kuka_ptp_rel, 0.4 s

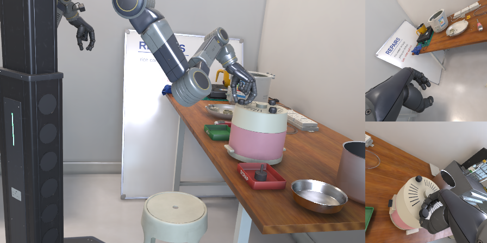R joints 72 42 -69 102 4 -106 72, 433 -445 207, 0 0 -100, 26 -97 0, 21, tips 14 29 124, 24 65 125, 6 65 125, -10 43 56, -22 42 51. L joints 60 33 -30 127 40 -115 -3, 386 310 313, 0 0 -100, -100 9 0, 23, tips 15 -28 124, 24 -66 126, 7 -66 125, -10 -40 66, -22 -39 60. Torso joints 638. Base. Camera -731 -883 460, 83 48 -28, 52 -85 9

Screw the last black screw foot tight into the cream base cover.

R: PTP_REL {A1 15.69, A2 0.73, A3 -5.38, A4 5.68, A5 15.84, A6 19.11, A7 -30.80}
R: GRIP(31.1)
R: SET_thumb({thumb_x 0.5, thumb_y -5.0, thumb_z 0.2})
R: SET_index({index_x 0.3, index_y 4.6, index_z 0.1})
R: SET_middle({middle_x 0.0, middle_y 6.3, middle_z 0.0})
R: SET_ring({ring_x 0.2, ring_y -2.3, ring_z 4.1})
R: SET_little({little_x 0.6, little_y -2.0, little_z 2.1})
L: PTP_REL {A1 -0.10, A2 0.26, A3 0.10, A4 -0.01, A5 0.17, A6 -0.17, A7 0.21}
L: GRIP(23.5)
SET_torso({t1 -1.0})
